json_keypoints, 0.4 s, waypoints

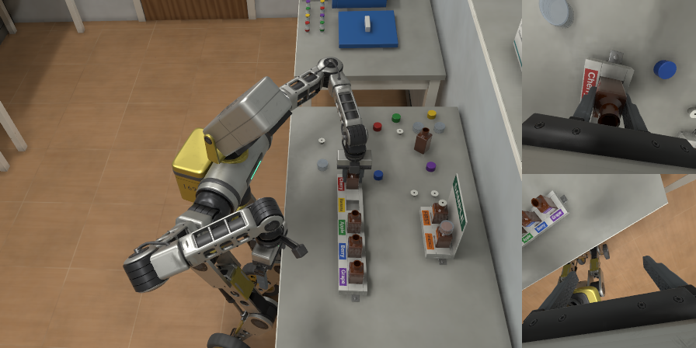R 281 -290 326, 0 0 -100, 0 -100 0, 110. L 345 251 60, 0 0 -100, 95 30 0, 41. Base. Camera 588 -893 1469, -30 58 -76, 92 37 -8
{"right": {"points": [280.5, -290.3, 445.7, 280.6, -225.3, 325.7, 280.5, -355.3, 325.7]}, "left": {"points": [345.2, 250.9, 180.2, 374.1, 260.1, 60.2, 316.0, 241.9, 60.2]}, "base": [0.0, 0.0, 0.000]}

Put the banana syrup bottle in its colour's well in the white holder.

{"right": {"points": [280.6, -290.3, 445.7, 280.7, -225.3, 325.7, 280.6, -355.3, 325.6]}, "left": {"points": [345.2, 251.0, 187.2, 382.3, 262.7, 67.1, 307.7, 239.3, 67.2]}}
